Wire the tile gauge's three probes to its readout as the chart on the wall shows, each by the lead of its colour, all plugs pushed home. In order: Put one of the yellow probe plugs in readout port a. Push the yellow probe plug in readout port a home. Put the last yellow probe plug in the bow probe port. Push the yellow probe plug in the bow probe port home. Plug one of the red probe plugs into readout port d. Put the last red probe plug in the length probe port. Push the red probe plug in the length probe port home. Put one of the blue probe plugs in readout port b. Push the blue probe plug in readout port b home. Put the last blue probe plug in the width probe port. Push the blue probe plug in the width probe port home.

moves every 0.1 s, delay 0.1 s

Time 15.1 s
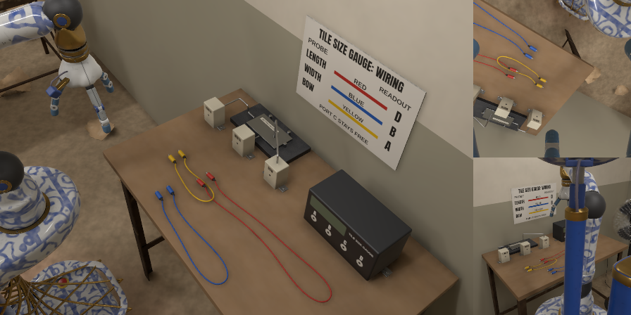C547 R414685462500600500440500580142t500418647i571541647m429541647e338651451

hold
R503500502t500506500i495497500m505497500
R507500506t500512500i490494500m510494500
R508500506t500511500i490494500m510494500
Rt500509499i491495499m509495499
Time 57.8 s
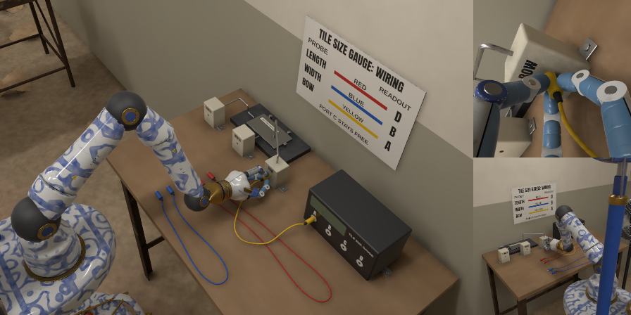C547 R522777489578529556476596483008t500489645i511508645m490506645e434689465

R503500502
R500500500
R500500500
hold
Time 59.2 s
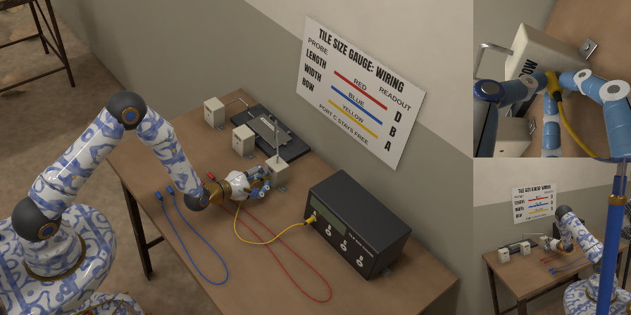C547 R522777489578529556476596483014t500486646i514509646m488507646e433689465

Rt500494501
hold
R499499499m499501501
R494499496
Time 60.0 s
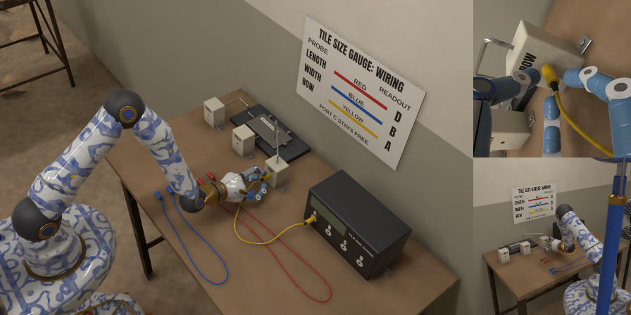C547 R518776486577531555475595482028t500478647i518511646m481511647e432686464

R488480492492500512500
R490478493491500513500
R490478493491500513500
R494485495494500508500
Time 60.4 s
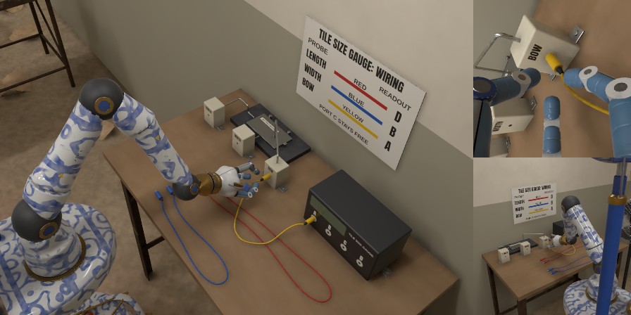C547 R512769482571548551461588472028t500478647i519511646m481511647e422672456

hold
hold
hold
R495501501500495500500
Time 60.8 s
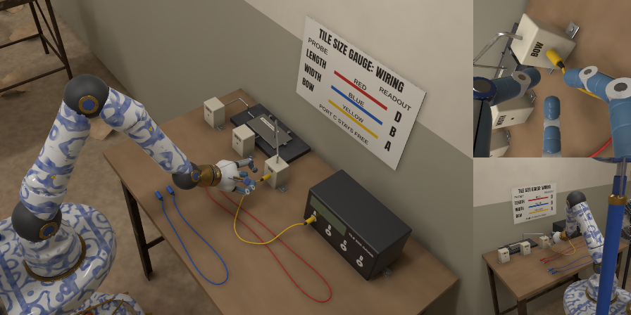C547 R510766480568556548455583468028t500478647i519511646m481511647e417667451

R491503503500489500500
R491503503500485500500
R493502502500483500500
R494502502500482500500
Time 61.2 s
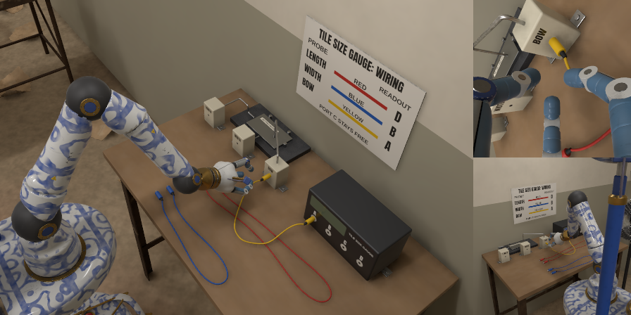C547 R507767482561556556459583462028t500478647i519511646m481511647e420667449

R493503502501481501500
R493503502501481501500
R494502502501481500500
R493503502500481500500
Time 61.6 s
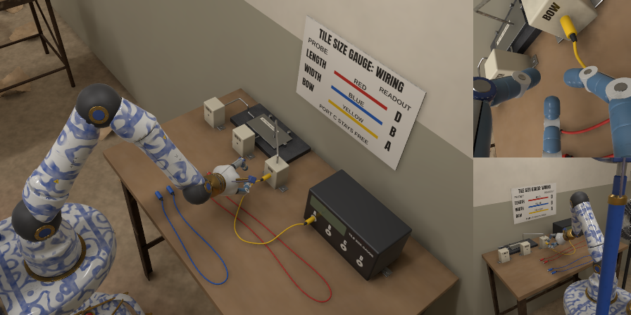C547 R504768483544556570470583453028t500478647i519511646m481511647e425669446

R493503502500481500500
R494503502500481500500
R494503503501481500500
R494504503501481501500
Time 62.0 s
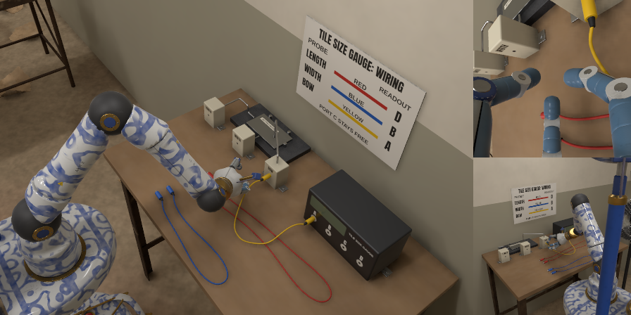C547 R501769484524556579484583446028t500478647i519511646m481511647e432674445

R494504503500482501500
R494503503500482500500
R494503503501481500500
R494504503501481500500
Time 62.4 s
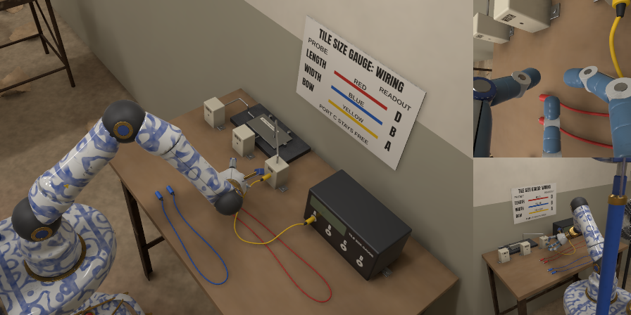C547 R497771485502556583498583444028t500478647i519511646m481511647e438679445

R494505503500482500500
R494504503500482500500
R495504503500482500500
R495505503501482500500
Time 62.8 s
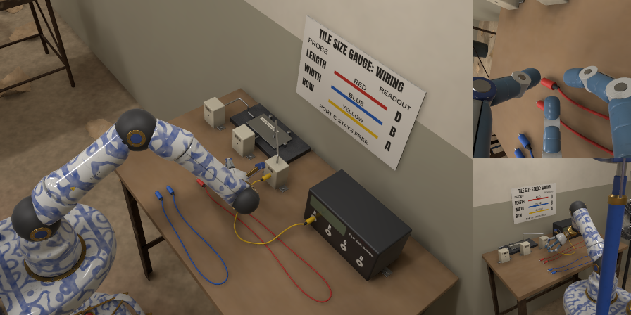C547 R494773486480556580514583445028t500478647i519511646m481511647e444687445

R494505503501482500500
R494505503500482500500
R494506503500482500500
R493509504500485500500
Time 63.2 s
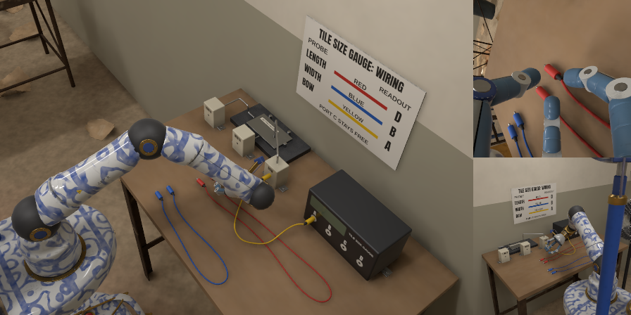C547 R491775487459556572527583451028t500478647i519511646m481511647e449695446

R492510504500490501500
R494507503
hold
R499500500
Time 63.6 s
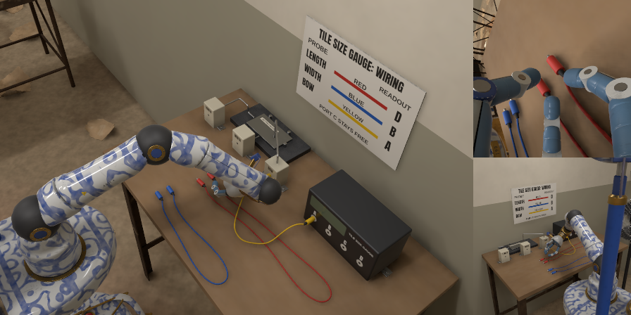C547 R488778489448556565534583456028t500478647i519511646m481511647e451700448

hold
hold
R493504510501500499500
R485510519
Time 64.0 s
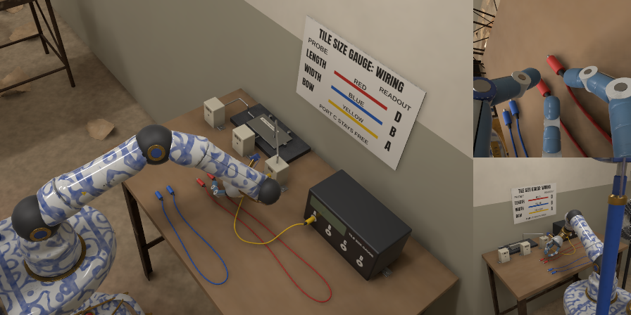C547 R488779489448556565534583456028t500478647i519511646m481511647e451700448

R484514520
R489514514
R494509507
hold
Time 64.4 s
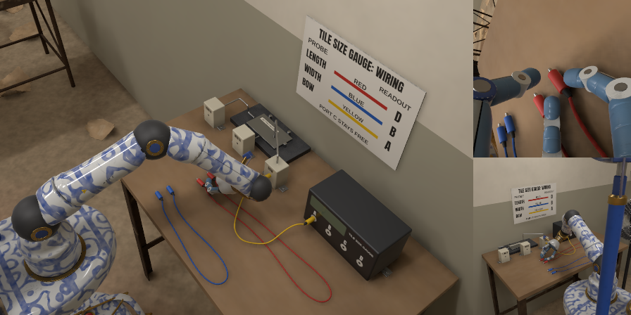C547 R482784496448555565535583457028t500478647i519511646m481511647e449700452

hold
R500501500i500500501
Rt500503500i499499501m503499500
Rt500505500i497498501m505498500
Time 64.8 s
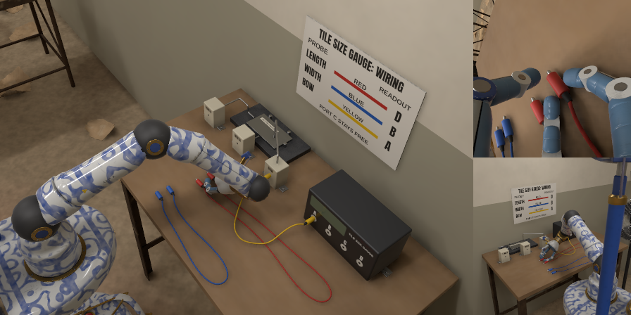C547 R482785496449556565535583457027t500478647i519510646m481510647e449700452

R500501500t500505500i496498500
R500501500t500505500i495498500m505498500
R500501500t500505500i495498500m505498500
R500502500t500505500i495498500m505498500
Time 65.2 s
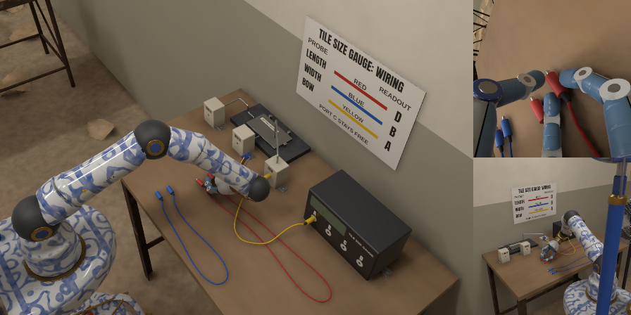C547 R482785496449556565535583457017t500484647i515508647m486508647e449700452

R500503500t500501500i498500499m502499499
Rt500502498i494498496m506498496
R500502501t500505496i490497494m510496494
Ri489497495
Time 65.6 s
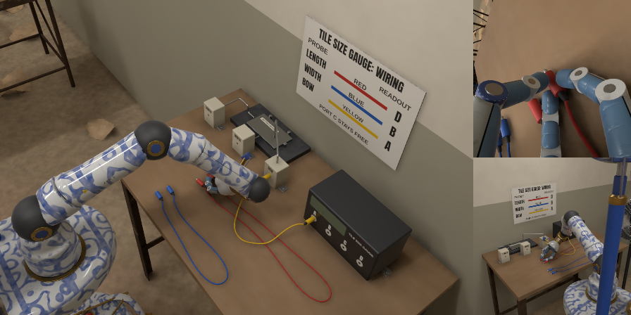C547 R482786496449556565535583457011t500488646i514505646m487505646e449701452

hold
Rm510498496
Rt500502500
R500498500
R500496500
R499494500
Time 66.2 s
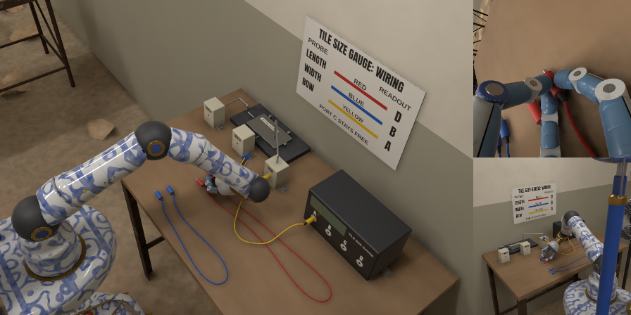C547 R482786496449556565535583457007t500491644i513504646m488504646e449701452

R499492500m511498495
R500489500
R500485500t500501499
R500482500
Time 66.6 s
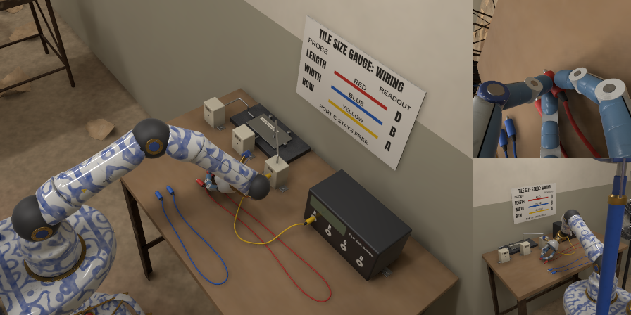C547 R482782496449556565535583457007t500492644i513504646m488504646e448699452

R500482500
R500488500
hold
hold
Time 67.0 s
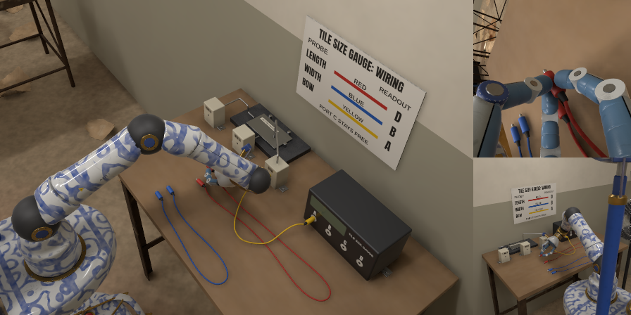C547 R482776496449556565535583456007t500491644i513504646m488504646e447695451

hold
R507495492500501500500
R515490483500503500500i489498495
R521486472500509500500
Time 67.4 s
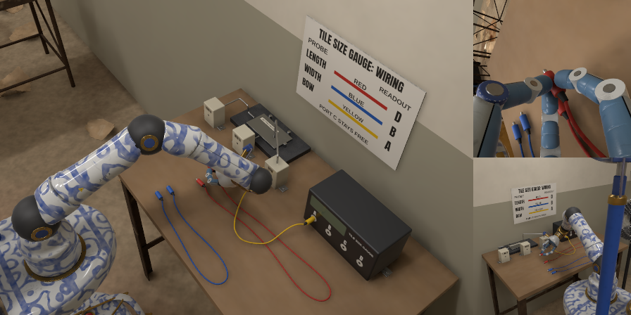C547 R483775494449556566534583456007t500491644i513504646m488504646e447695451

R523486466500515500500e500489483
R525488463500518500500
R526491463500519500500
R527494462500519500500
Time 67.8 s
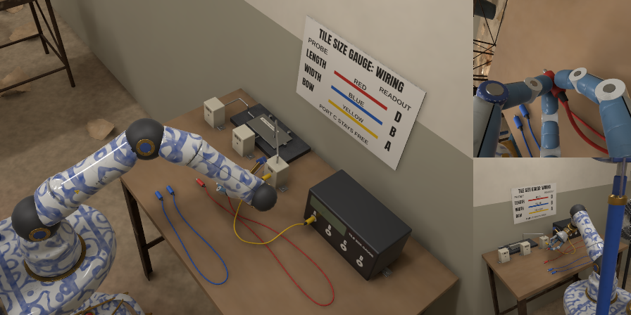C547 R494769481465556575524583450007t500491644i513504646m488504646e448692444

R527496462500519500500
R527497463501519500500
R526499464500519500500
R526500464500519500500
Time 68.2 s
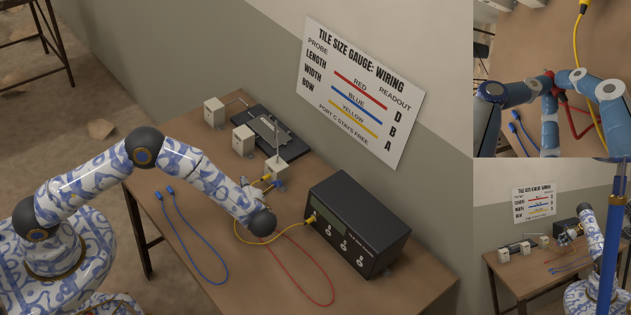C547 R506768465486555582509583446007t500491644i513504646m488504646e449689435

R526500465500519499500
R526500465500519500500
R526500465500519500500
R526500466500519500500
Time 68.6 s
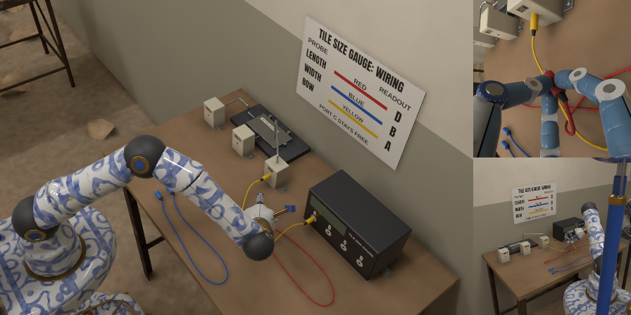C547 R518768450509555583494583445007t500491644i513504646m488504646e450689428

R526500467500519499500i489498495
R526500467500519499500t500501500
R526500467500520500500
R527500468500520500500m512498495
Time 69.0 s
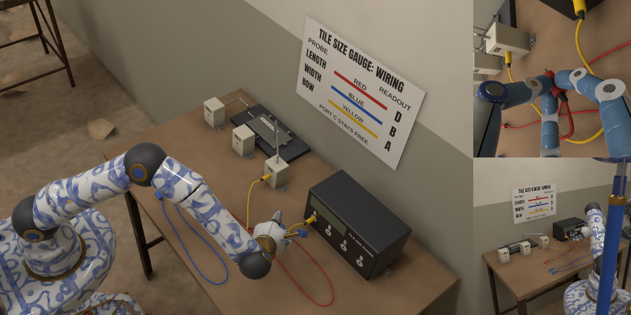C547 R529768436531555578480584449007t500491644i513504646m488504646e450689422

R527500469500519500500e502503497
R527500469500519500500
R528500470499519499500
R528500471499520499500
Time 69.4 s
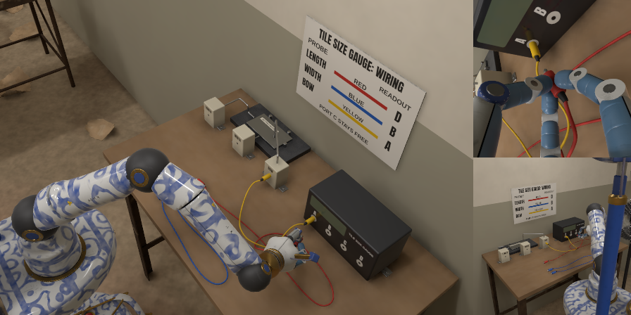C547 R541768422551555566466584457007t500492644i513504646m488504646e452691420

R529500471500519500500t500500499
R532502472500516500500
R537505473500512499500m512499495
R542510481500507499500t500500501
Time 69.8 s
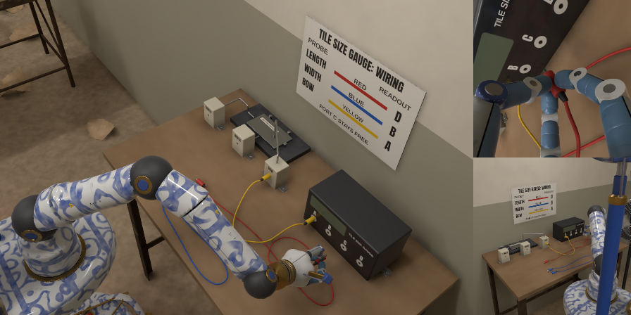C547 R555769409565555552457583466007t500491644i513504646m488504646e454695417

R543514490t500502500i490497496m509497496
R535516501m509497495
R524514508
R512508508m510498495
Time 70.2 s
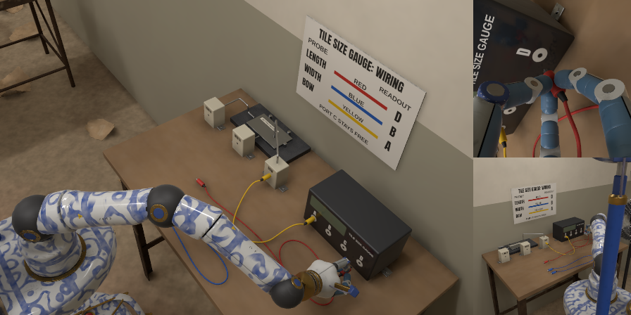C547 R570775406567555550455583468007t500492644i513504646m488503646e460711411

hold
Rm510499496
Ri490498495
R501500501
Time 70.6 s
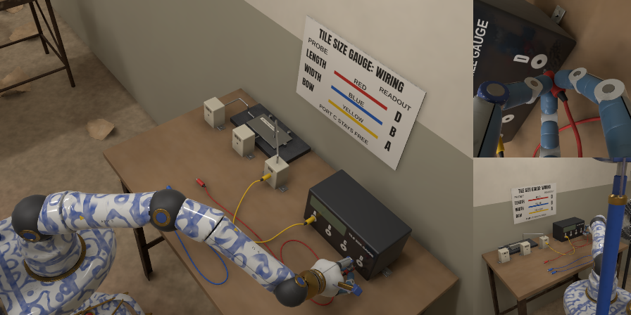C547 R572776408567555550456584468007t500492644i513504646m488503646e461715411

R503500502500500499500
R505500503500501498500
R505501504501501498500
R505500504
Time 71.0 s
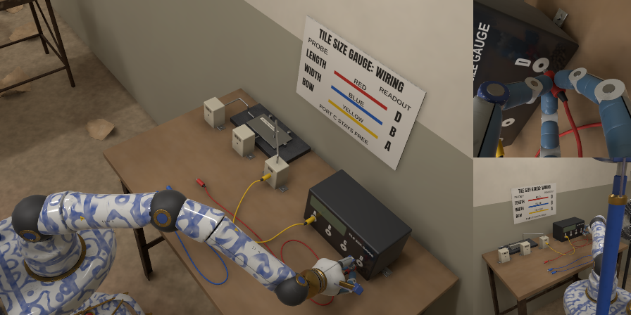C547 R574776409569553549457585468007t500492644i513504646m488504646e461716411

R504500503501500499500
R504499502
R503500502
R503500502
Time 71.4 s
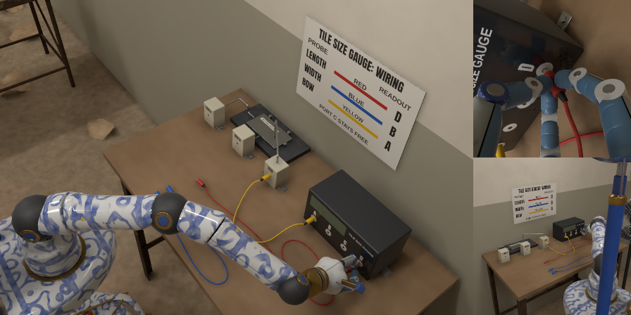C547 R576776410569552550458585469007t500492644i513504646m488504646e462718411

Rm511499495
hold
Rm510499496
Ri489497495
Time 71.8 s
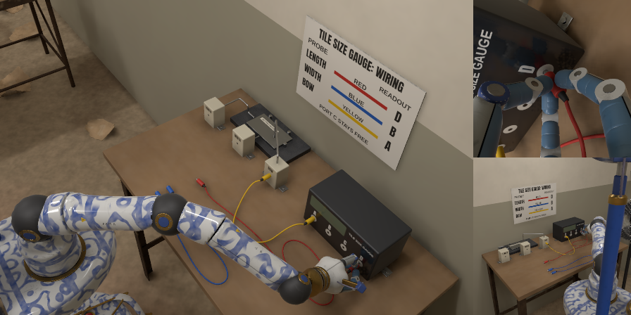C547 R576776410569552550458585469007t500492644i513505646m488504646e462718410

Rt500502499i487496494m512498495
R502499502t500503498i486495492m514497493
R503499503i485495492
R503499504t500503498m514496493
R504499504
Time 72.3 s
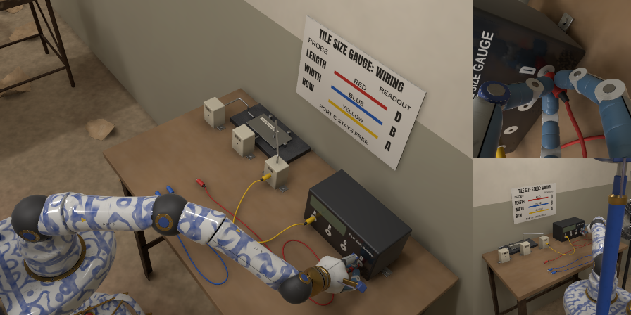C547 R576776410569552550458585469006t500493643i512504646m489504645e462719410

R504499504t500502499
R504499504
Ri485496492
R503500503
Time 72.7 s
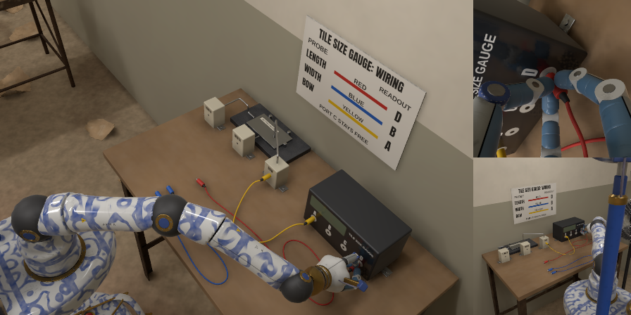C547 R577776411569552550458585469005t500494643i512504645m489504645e462719410

hold
R502501502m513497494
hold
hold
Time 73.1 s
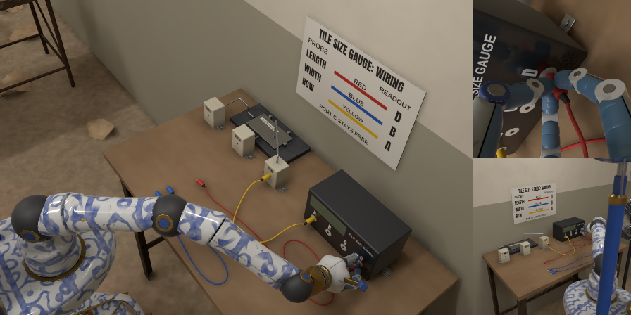C547 R577776411569552550458585469005t500494643i512504645m489504645e462719410

R501500502t500501500i489497495m510498496
Rt500501500i496499499m504499499
R500500501t500499500i501500500m499500500
R498501500501500499500t500498500i501501500m499501500
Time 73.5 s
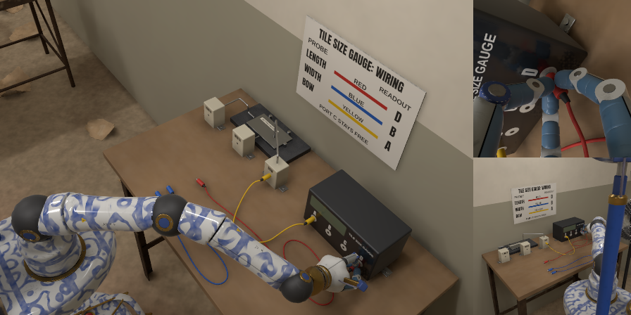C547 R577776411569552550458585469006t500494643i513504646m488505646e462719410

R497504500504500494500t500497500m499501500
R498506499507500489500t500497500i501501500m498501500
R498508498509500487500t500496500i503502499m497502499
R498508498509501487500m497502499
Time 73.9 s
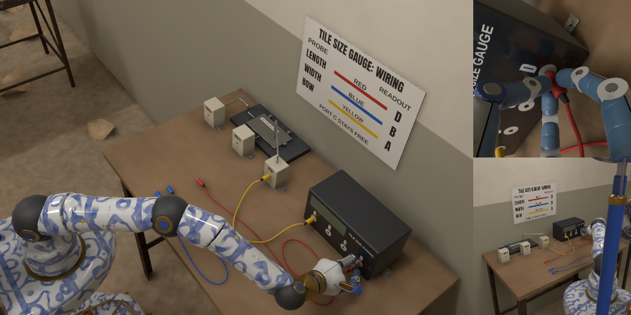C547 R576777411574541553467591475011t500491643i515505646m486505646e462719409

R499504499506501491500m498502500
Ri500500501
Ri499500500
hold
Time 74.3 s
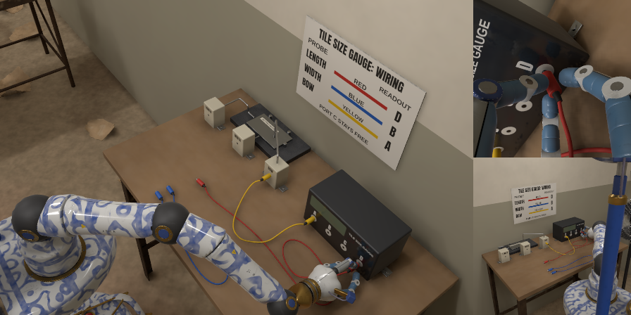C547 R576778410578529555476596482017t500487643i517507646m484507645e462721407

Rt500493503i498502501m501501501
R499501500501499500500i497501501m503500501
Ri497500501
Ri496498500m504498500
Ri496498500m504498500
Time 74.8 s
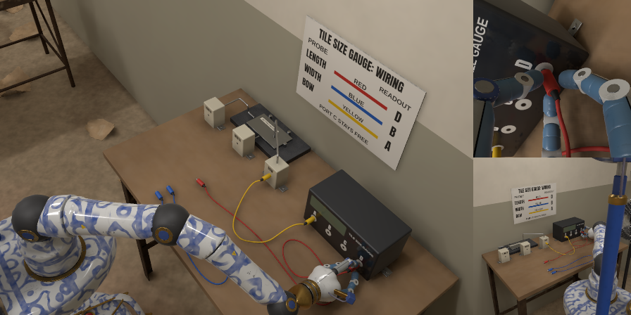C547 R576779410578529556477596483019t500481646i514508646m486508647e462722406

Ri496498500m504498500
Rt500502500i497499499m503499499
Rt500508497i490495494m510495494
Rt500514493i483490488m518490488
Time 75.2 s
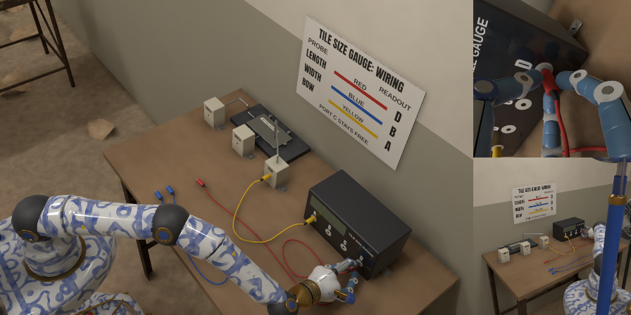C547 R576779410578529556477596483015t500481646i511506647m488506647e462722406

Rt500518490i477487483m523487483
Rt500517491m522488484
Rt500516492i478488485
R501500500
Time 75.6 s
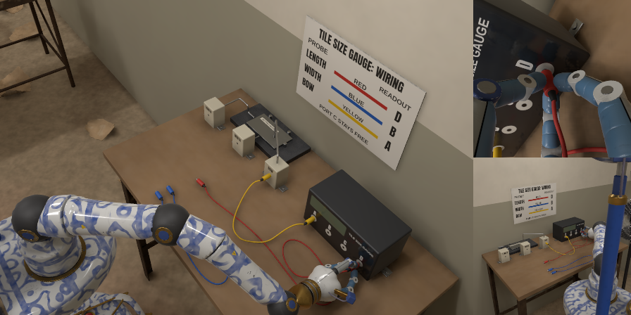C547 R576779411578529556477596483008t500485645i509505645m490504645e462722406

R502500501
R504500502
R505500504
R506500505
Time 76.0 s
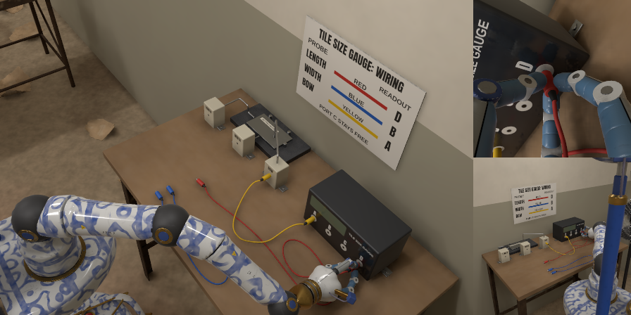C547 R576779410578529556477596483008t500485645i509505645m490505645e462723406

R507500506
R507500506
R508501507
hold
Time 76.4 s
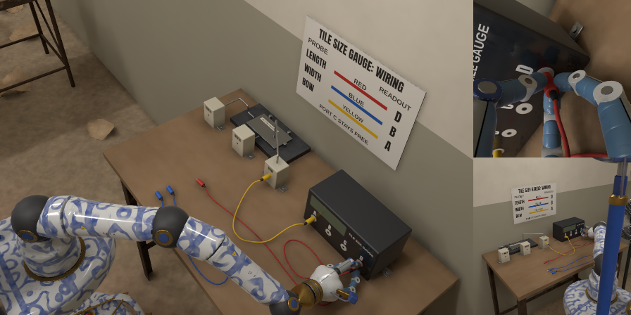C547 R577778410578529556476596483008t500486644i510505645m491505644e462724406

hold
R504500505
R501500504
R501501504
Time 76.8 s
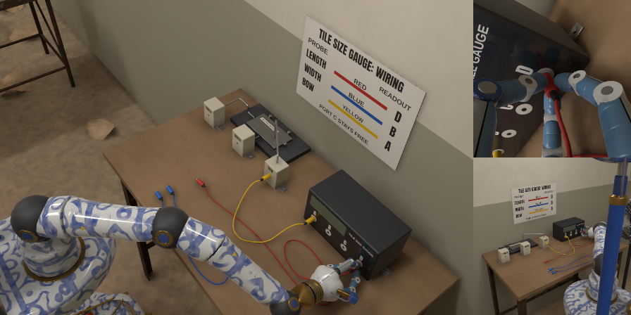C547 R577778410578529556477596483008t500486644i510505645m491505644e462724406

hold
hold
R503501506
R504502507501499501500
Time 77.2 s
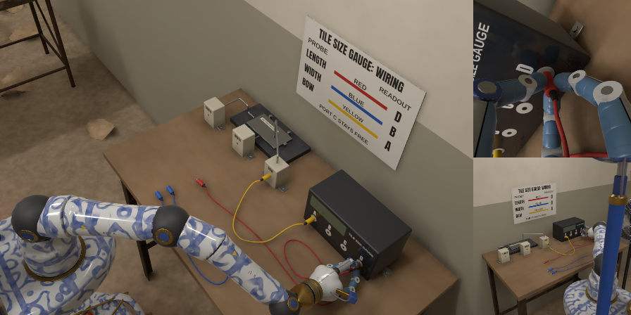C547 R577778411578529556477596483008t500486644i510505645m491505644e462723406

R506502508504499503500
R507502509506500505500
R508501509507500505500
R508501508506500504500
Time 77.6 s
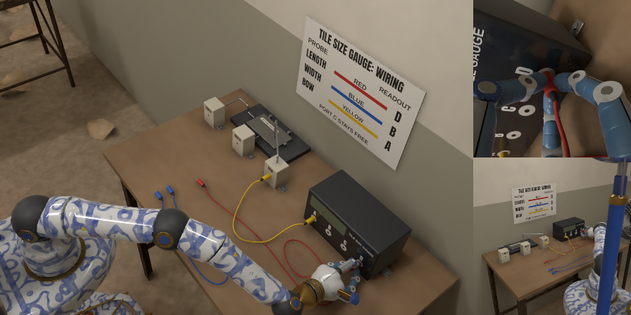C547 R578778411577529557472595489008t500486644i509505645m491505644e462725405

R509501509499499499500
R509502510490500493500
R509502510487500491500
R508502509489500492500
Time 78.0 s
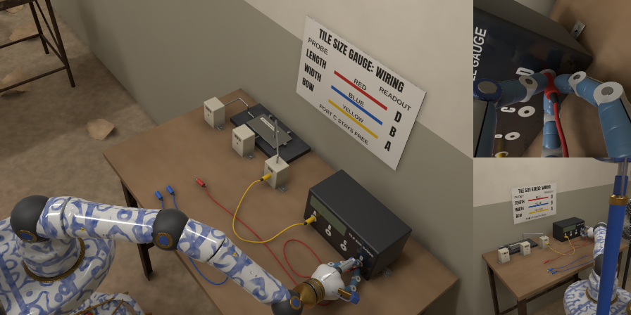C547 R578778412578529556476596484008t500487644i508506645m490506644e462726405

R505502507497499498500
R502502505505499504500
R502502505506500505500
hold
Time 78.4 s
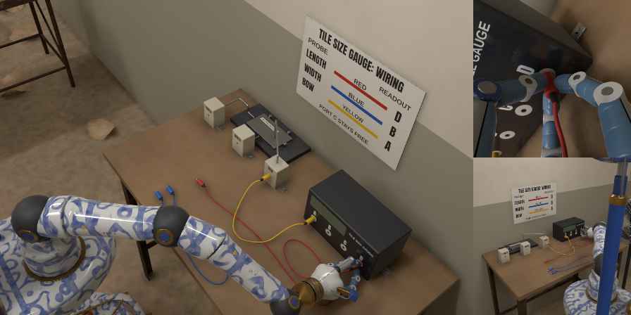C547 R578778411578529556477596482008t500486644i509506645m490505644e462724406

hold
R503501505500499500500m521488486
Rt500510495i486491490m515492491
Rt500499500i499499498m502500499
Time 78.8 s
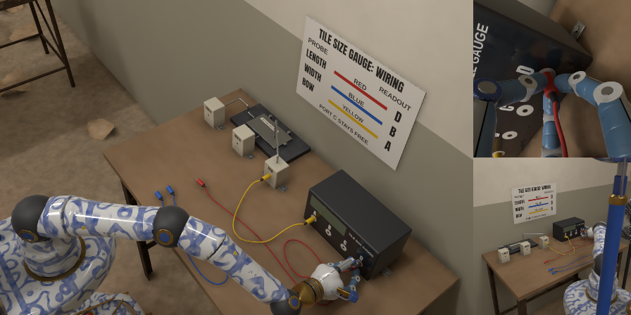C547 R578778411578529556477596483008t500486644i509506645m490505644e462724406

Rt500493502i509504501m492505502
Rt500492503i510505502m491506502
R502501504t500493502i510505502m491505502
R501500502t500494502i505503501m496502501
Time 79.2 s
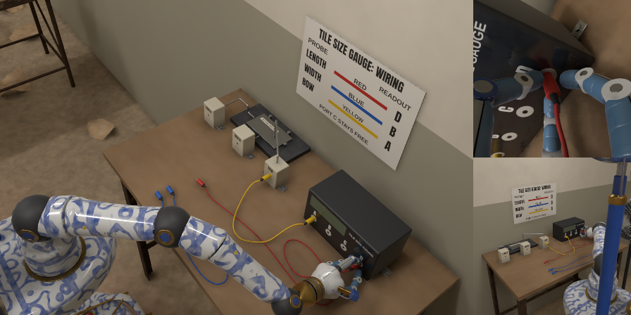C547 R578779413578529556476596483023t500482645i517510646m483510646e462725406

Rt500493502i501501500
R500499501
R496498498t500493503
R490497494t500493503
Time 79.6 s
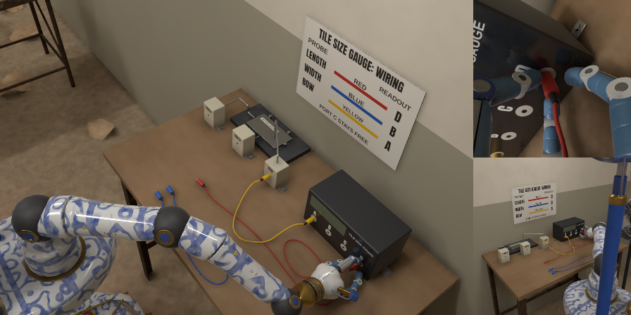C547 R578779412578529556476596483029t500479646i520512646m481511647e462725406

R485494490498500503500t500497501
R482490487495500507500t500503499
R484485489493499510500
R487480491492499512500t500503499
